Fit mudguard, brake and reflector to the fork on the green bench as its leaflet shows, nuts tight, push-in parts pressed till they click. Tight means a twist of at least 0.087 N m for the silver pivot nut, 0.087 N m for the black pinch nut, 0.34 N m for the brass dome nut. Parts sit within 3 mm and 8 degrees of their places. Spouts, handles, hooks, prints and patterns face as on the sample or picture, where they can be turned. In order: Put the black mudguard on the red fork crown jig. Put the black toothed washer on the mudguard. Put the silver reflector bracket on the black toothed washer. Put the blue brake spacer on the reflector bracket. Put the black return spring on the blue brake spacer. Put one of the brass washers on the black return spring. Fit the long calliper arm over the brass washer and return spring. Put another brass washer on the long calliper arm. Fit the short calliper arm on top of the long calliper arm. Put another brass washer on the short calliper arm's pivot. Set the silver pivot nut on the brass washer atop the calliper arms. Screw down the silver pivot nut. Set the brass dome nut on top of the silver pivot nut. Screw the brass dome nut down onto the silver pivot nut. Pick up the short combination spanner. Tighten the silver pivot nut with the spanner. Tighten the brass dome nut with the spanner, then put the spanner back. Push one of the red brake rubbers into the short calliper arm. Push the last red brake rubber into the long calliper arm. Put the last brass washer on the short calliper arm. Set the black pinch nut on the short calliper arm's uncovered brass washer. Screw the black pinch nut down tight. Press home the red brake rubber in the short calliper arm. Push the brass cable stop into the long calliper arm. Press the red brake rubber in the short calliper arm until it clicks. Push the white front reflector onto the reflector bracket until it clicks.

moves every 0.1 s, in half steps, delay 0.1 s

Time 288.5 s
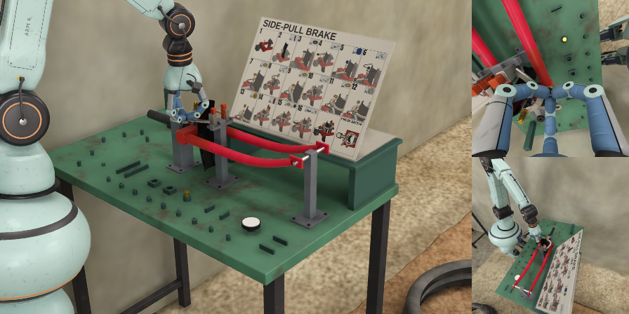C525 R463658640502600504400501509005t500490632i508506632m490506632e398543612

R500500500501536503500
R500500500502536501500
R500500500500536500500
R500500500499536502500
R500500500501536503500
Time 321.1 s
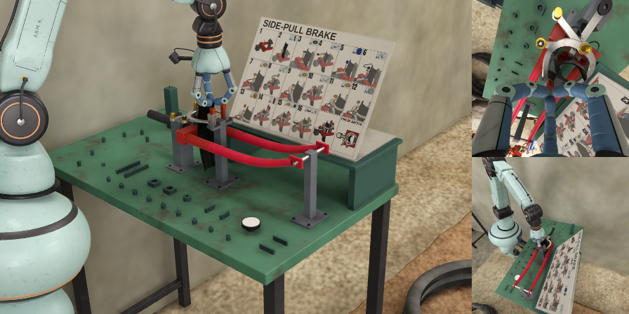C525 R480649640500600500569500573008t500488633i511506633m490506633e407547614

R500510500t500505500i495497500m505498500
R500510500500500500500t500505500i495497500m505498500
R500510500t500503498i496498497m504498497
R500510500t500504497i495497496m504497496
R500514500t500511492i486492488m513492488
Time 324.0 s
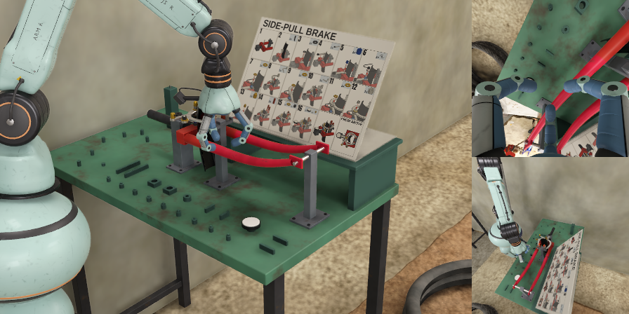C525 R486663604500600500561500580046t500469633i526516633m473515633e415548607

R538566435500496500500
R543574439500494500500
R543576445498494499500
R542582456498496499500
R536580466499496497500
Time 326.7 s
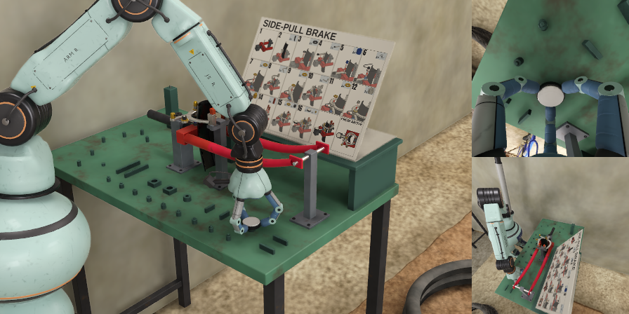C525 R501702583500600500555500584039t500474633i524514633m475515632e448572596

hold
hold
R497482503500498500500
R488462509500496500500
R469444521500494500500
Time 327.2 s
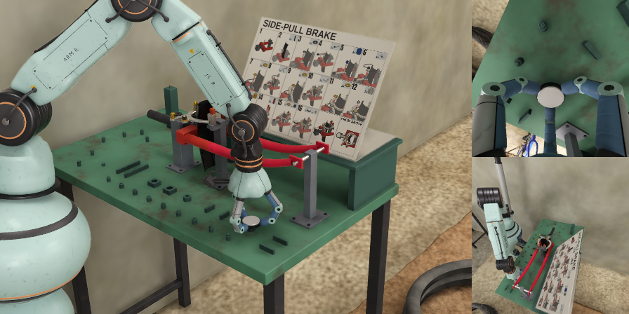C525 R501700584500600500554500584037t500475632i523513631m475514632e447571597

R452430532500492500500
R441424540500492500500
R436426547499494502500
R434428553499494502500
R435430557499494502500
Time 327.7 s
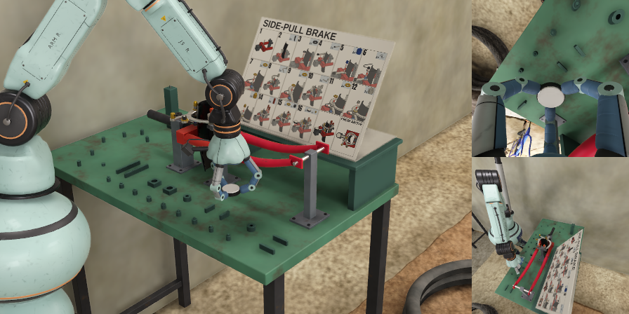C525 R488682592501600500549500587037t500475632i523513631m475514632e430556602

R434432559501494503500
R437436562501494503500
R437436569502492501500
R440442572502492501500
R444446580501494503500
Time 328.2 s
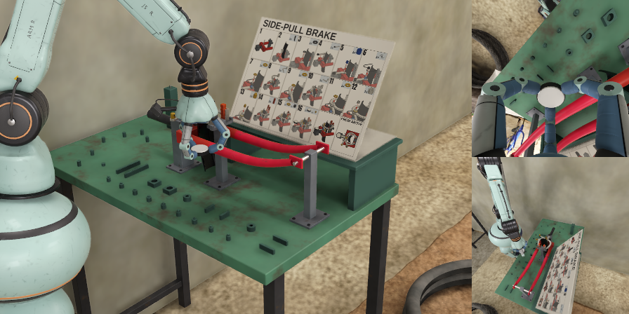C525 R471664608501600500543500590037t500475632i523513631m475514632e405544607

R448450585499494502500i483492491
R454456592501492503500
R460464598501492503500
R471474602501492503500
R480484608502492501500
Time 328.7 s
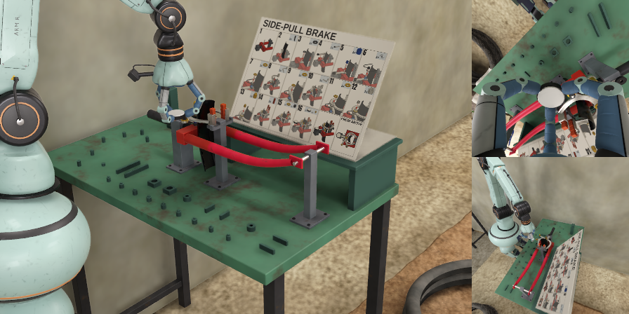C525 R457652632500600499537501593037t500475632i523514632m475514632e389541607

R492498610502490501500
R501508613502490501500
R512524607501490503500
R518534596502488501500
R516540572502488501500
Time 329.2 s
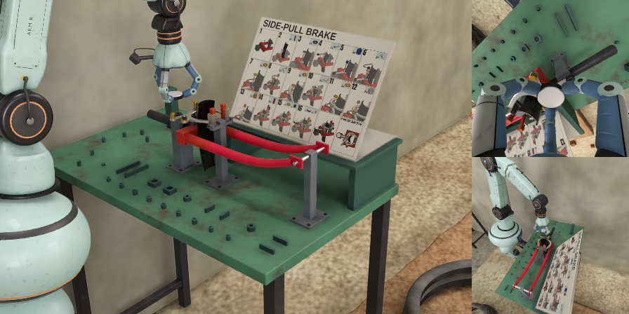C525 R455652660500600499529501596037t500475632i523514632m475514632e397544615

R512538543502492501500
R508524520
R504508506503498499500
hold
hold
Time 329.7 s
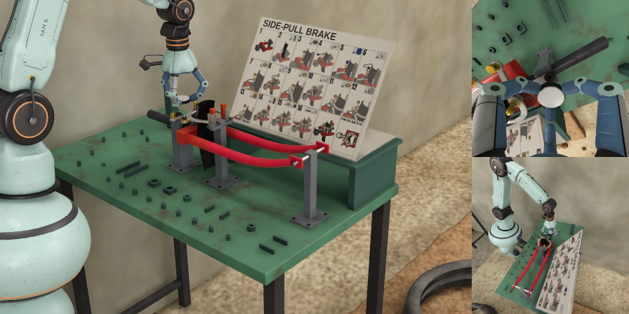C525 R458659671500600500523500597037t500475632i523514632m475514632e404548623

R491510497499500502500
R481520493497500501500
R484524492
R491522495
R494516498
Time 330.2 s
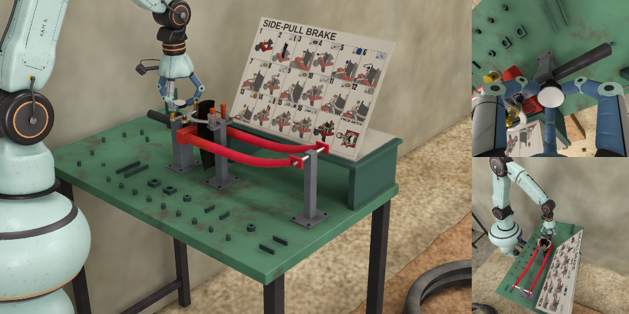C525 R455662670500600499523501597037t500475632i523514632m475514632e404548623

hold
hold
hold
hold
R502502501497500501500
R502506501
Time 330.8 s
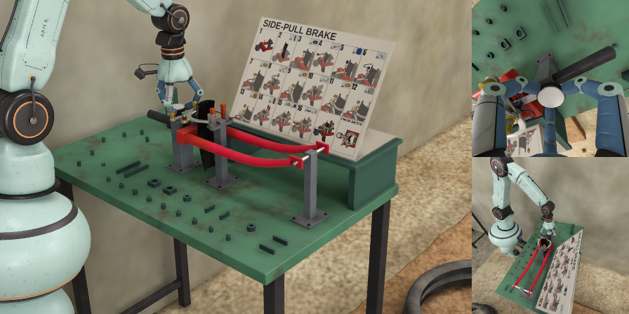C525 R454664669499600499523501597037t500475632i523514632m475514632e404548624

R502510501
R500510500
R500508500
hold
hold
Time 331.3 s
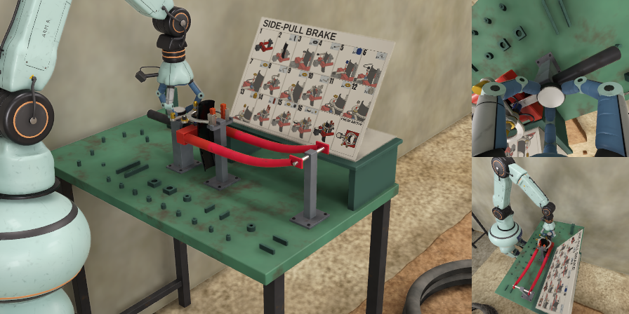C525 R455666669499600498522502597037t500475632i523514632m475514632e405549625

hold
R500504500t500515491i481490489m521488487
R500510500t500519488i476488484m525486482
R500514500m525485482
R500518500i476487483
Ri476487484
